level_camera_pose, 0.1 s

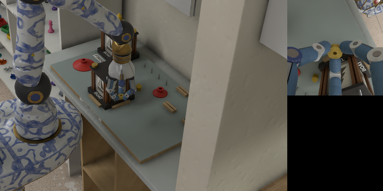R -26 1028 1307, 0 100 0, -89 0 46, 16, tips 0 -16 147, 14 8 146, -14 8 146. Base. Camera 1173, 3 62 79, 100 -5 0
R494757577500600500411500546016t500500500i500500500m500500500 B500500500

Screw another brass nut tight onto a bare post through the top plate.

R490753584500600500400500506001t500511495i489492494m512493494
